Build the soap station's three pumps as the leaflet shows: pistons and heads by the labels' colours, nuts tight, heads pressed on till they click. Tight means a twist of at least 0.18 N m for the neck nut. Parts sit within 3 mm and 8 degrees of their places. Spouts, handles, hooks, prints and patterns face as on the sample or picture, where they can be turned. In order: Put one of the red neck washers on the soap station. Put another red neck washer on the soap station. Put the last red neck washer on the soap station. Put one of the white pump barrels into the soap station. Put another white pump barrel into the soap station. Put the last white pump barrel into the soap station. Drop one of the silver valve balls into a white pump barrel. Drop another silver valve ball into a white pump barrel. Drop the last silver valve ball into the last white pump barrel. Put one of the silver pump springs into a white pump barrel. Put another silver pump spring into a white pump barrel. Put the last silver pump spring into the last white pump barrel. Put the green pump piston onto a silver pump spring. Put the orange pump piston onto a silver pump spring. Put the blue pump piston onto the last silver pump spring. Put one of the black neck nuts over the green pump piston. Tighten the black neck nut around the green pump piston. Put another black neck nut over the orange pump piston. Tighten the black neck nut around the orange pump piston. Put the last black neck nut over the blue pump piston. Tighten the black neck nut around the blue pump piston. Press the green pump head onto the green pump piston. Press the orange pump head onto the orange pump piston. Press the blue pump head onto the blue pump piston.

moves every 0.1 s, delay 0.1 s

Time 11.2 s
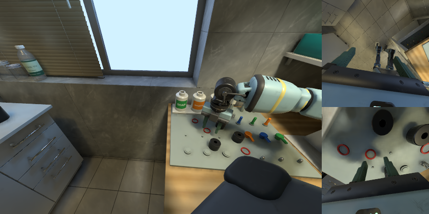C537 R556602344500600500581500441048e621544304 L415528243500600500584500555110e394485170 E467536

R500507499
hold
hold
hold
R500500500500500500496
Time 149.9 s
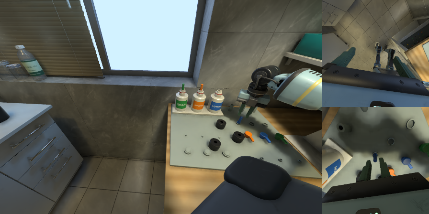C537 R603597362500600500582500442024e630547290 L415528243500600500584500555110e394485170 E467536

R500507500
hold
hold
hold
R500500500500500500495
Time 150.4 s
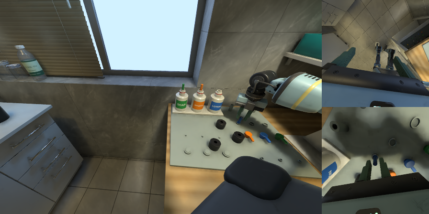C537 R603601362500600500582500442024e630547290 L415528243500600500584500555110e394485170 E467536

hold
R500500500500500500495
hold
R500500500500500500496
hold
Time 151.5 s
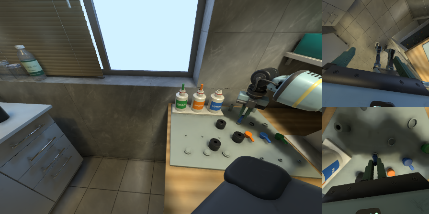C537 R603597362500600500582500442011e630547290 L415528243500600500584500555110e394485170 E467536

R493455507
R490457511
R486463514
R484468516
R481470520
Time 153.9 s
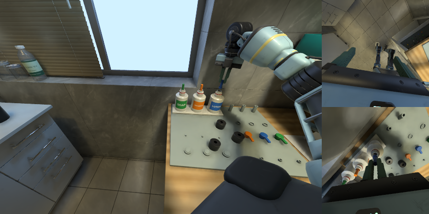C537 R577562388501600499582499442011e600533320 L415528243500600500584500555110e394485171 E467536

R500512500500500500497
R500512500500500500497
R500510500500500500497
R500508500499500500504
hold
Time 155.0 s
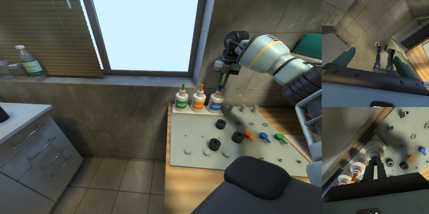C537 R577568388501600499582498442011e602535319 L415528243500600500584500555110e394485171 E467536

hold
hold
hold
hold
R499498500
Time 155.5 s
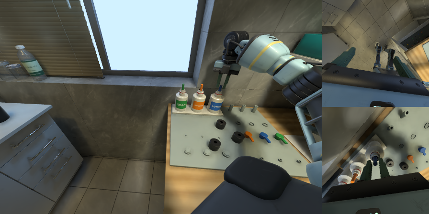C537 R577568388501600499582498442021e602535320 L415528243500600500584500555110e394485171 E467536

R499491500
R500484499500501500535
R498484493500503500500
R495490485500506500500
R491503476500510500500
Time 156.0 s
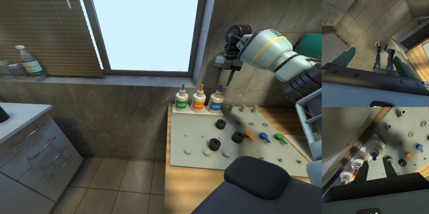C537 R576562386501600499580498440049e601534320 L415528243500600500584500555110e394485171 E467536

R489515468500514500500
R487521461500516501500
R486523458500517501500
R485524457500518500500
R484524456499519501500
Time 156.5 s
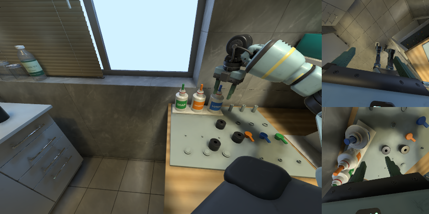C537 R569571367501600499560499420056e613539311 L415528243500600500584500555110e393485171 E467536

R485524456499519501500
R485524457500518501500
R485523457500518500500
R485523456499518500500
R485523458499518501500
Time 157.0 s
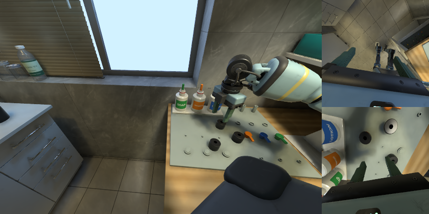C537 R561584343501600500529500404056e622543301 L415528243500600500584500555110e394485171 E467536

R486522461500517501500
R489517468500513500500
R492512478500509500500
R495507488499505500500
R498503494499503500500
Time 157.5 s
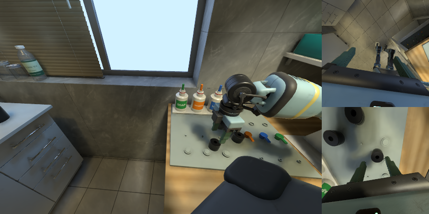C537 R555593327501600500505500400056e626544297 L415528243500600500584500555110e394485171 E467536

hold
R500501499
hold
hold
hold
R500507501
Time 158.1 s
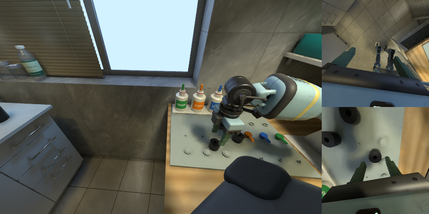C537 R555594325501600500503500400056e626545297 L415528243500600500584500555110e394485171 E467536

R500515501500499501500
R501520500
R501521500
R500519500501500500500
R499516500
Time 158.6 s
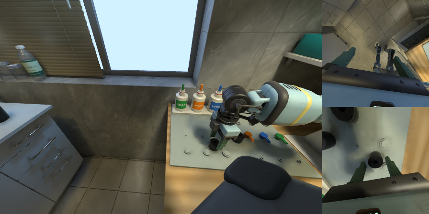C537 R555603326500600500504500400056e626545297 L415528243500600500584500555110e394485171 E467536

R499510500
R500506500
hold
hold
hold
R500500500500500500494
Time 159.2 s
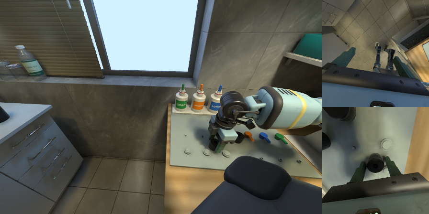C537 R555607326500600500504500400056e626545297 L415528243500600500584500555110e394485171 E467536

hold
R500500500500500500494
hold
R500500500500500500494
hold
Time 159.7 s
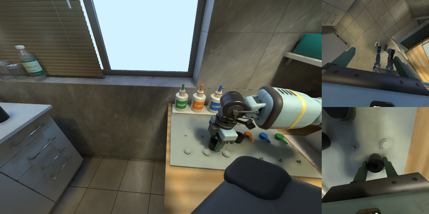C537 R555607326500600500504500400044e626545297 L415528243500600500584500555110e394485171 E467536

hold
hold
R500495500
R500487500
R499476502500498500500
R498464506500496500500
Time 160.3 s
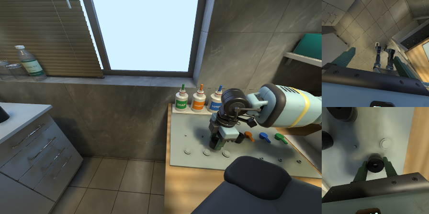C537 R555603326500600500504500400044e626545297 L415528243500600500584500555110e394485171 E467536

R495459513500491500500
R491460522500484500500
R489467527500479500500
R488475529500478500500
R486479533500476500500
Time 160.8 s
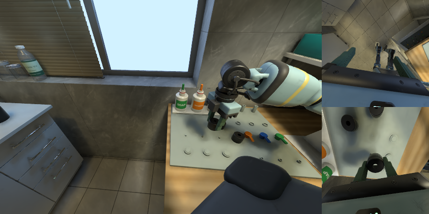C537 R551583336499600500531500405044e621543303 L415528243500600500584500555110e394485171 E467536

R484478538501472500500e474491525 Le500500500
R483476541501469500500
R483475542501469500500
R483477542501468500500
R482477543501468500500
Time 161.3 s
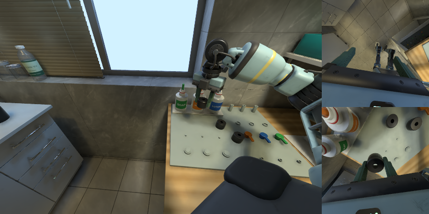C537 R542570357499600499576500435044e606539317 L415528243500600500584500555110e394485171 E467536

R482478544501468500500
R482479544501467500500e460485517
R482482543501467499500e456480515
R482484543502468500500e455479512
R484488538502471500500e457484509
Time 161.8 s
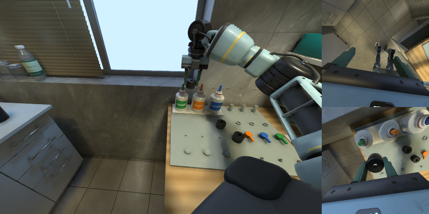C537 R532558380500600499600500490044e584531327 L415528243500600500584500555110e394485170 E467536

R488493531501477500500e461488505
R492499521501485499500
R496500512501492500500
R499500506501496500500
hold
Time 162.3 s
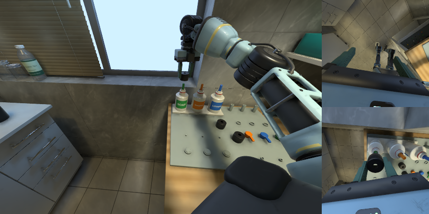C537 R527555392499600500598501522044e566525330 L415528243500600500584500555110e394485170 E467536

hold
R500501500
hold
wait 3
R500504500500496500500
R500509499500492500500
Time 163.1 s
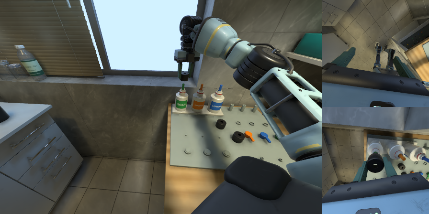C537 R527556393500600500597500523044e565525330 L415528243500600500584500555110e394485170 E467536

R500515499500488500500
R500520499500486500500
R500524500500490500500
R500525500500494500500
R500521500
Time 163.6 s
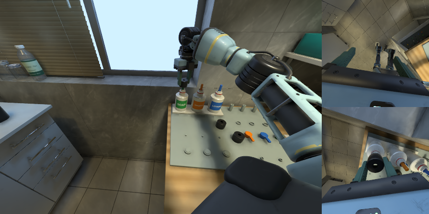C537 R527566392500600500591500542044e569530331 L415528243500600500584500555110e394485170 E467536

R501517500
R500514500
R500513500
R500510500
R500508500
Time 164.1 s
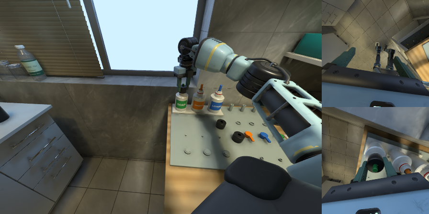C537 R527575392500600500590500543044e571534331 L415528243500600500584500555110e394485171 E467536

hold
hold
R500502500500524500506
R499502500500548501500
R500502500499557501500
